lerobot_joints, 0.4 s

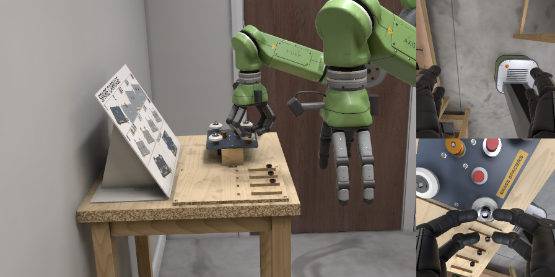R joints 5 -6 46 71 124 143 -86, 495 -230 902, 0 0 -100, -90 -43 0, 18, tips 18 -17 131, 18 17 131, -18 16 130, -18 -16 130. L joints 29 -36 92 62 72 -162 134, 385 364 1009, 0 0 -100, 0 -100 0, 126, tips 18 74 147, 18 -74 147, -18 -74 147, -18 74 147. Torso joints 767. Base. Camera 584 1164 1336, 2 -95 -30, -100 -1 -5
{"right_j1.pos": 4.6, "right_j2.pos": -6.4, "right_j3.pos": 46.1, "right_j4.pos": 71.1, "right_j5.pos": 123.6, "right_j6.pos": 143.5, "right_j7.pos": -86.5, "right_grip.pos": 14, "right_thumb_x.pos": 18.3, "right_thumb_y.pos": -17.2, "right_thumb_z.pos": 130.6, "right_index_x.pos": 18.4, "right_index_y.pos": 17.1, "right_index_z.pos": 130.8, "right_middle_x.pos": -18.4, "right_middle_y.pos": 16.2, "right_middle_z.pos": 130.3, "right_ring_x.pos": -18.4, "right_ring_y.pos": -16.5, "right_ring_z.pos": 130.5, "left_j1.pos": 28.6, "left_j2.pos": -36.5, "left_j3.pos": 91.8, "left_j4.pos": 62.3, "left_j5.pos": 72.2, "left_j6.pos": -161.8, "left_j7.pos": 133.6, "left_grip.pos": 100, "left_thumb_x.pos": 18.4, "left_thumb_y.pos": 74.0, "left_thumb_z.pos": 146.6, "left_index_x.pos": 18.4, "left_index_y.pos": -74.1, "left_index_z.pos": 146.5, "left_middle_x.pos": -18.4, "left_middle_y.pos": -74.1, "left_middle_z.pos": 146.5, "left_ring_x.pos": -18.4, "left_ring_y.pos": 74.1, "left_ring_z.pos": 146.5, "t1.pos": 767.0, "forward.pos": 0.0, "left.pos": 0.0, "turn_left.pos": 0.0}

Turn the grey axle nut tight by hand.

{"right_j1.pos": 6.1, "right_j2.pos": -11.7, "right_j3.pos": 54.7, "right_j4.pos": 65.7, "right_j5.pos": 126.3, "right_j6.pos": 139.8, "right_j7.pos": -127.8, "right_grip.pos": 14, "right_thumb_x.pos": 18.3, "right_thumb_y.pos": -17.4, "right_thumb_z.pos": 129.8, "right_index_x.pos": 18.4, "right_index_y.pos": 17.3, "right_index_z.pos": 130.6, "right_middle_x.pos": -18.4, "right_middle_y.pos": 16.5, "right_middle_z.pos": 130.5, "right_ring_x.pos": -18.4, "right_ring_y.pos": -16.7, "right_ring_z.pos": 130.6, "left_j1.pos": 28.6, "left_j2.pos": -36.4, "left_j3.pos": 91.7, "left_j4.pos": 62.3, "left_j5.pos": 72.2, "left_j6.pos": -161.8, "left_j7.pos": 133.6, "left_grip.pos": 100, "left_thumb_x.pos": 18.4, "left_thumb_y.pos": 74.0, "left_thumb_z.pos": 146.6, "left_index_x.pos": 18.4, "left_index_y.pos": -74.1, "left_index_z.pos": 146.5, "left_middle_x.pos": -18.4, "left_middle_y.pos": -74.1, "left_middle_z.pos": 146.5, "left_ring_x.pos": -18.4, "left_ring_y.pos": 74.1, "left_ring_z.pos": 146.5, "t1.pos": 767.0, "forward.pos": 0.1, "left.pos": 0.0, "turn_left.pos": 0.0}
